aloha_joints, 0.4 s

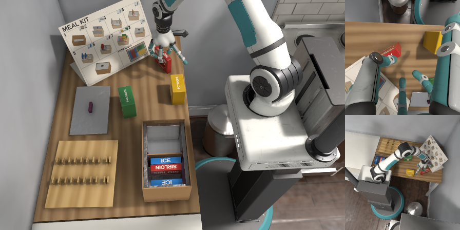R joints 55 45 99 0 36 -94, 371 -448 140, 0 1 -100, 78 62 0, 51, tips 0 -34 147, 113 -36 129, 20 27 147, -20 27 147, -113 -37 129. Torso joints 892. Base. Camera 421 544 1112, -6 -56 -83, -100 6 3
[0.966, 0.793, 1.728, 0.004, 0.629, -1.638, 0.32, 0.000, -0.034, 0.147, 0.113, -0.036, 0.129, 0.020, 0.027, 0.147, -0.020, 0.027, 0.147, -0.113, -0.037, 0.129, 0.892, 0.000, 0.000, 0.000]

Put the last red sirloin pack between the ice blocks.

[1.023, 0.898, 1.537, 0.000, 0.709, -1.597, 0.32, 0.000, -0.033, 0.147, 0.113, -0.036, 0.129, 0.019, 0.026, 0.147, -0.020, 0.027, 0.147, -0.113, -0.037, 0.129, 0.892, 0.000, 0.000, 0.000]
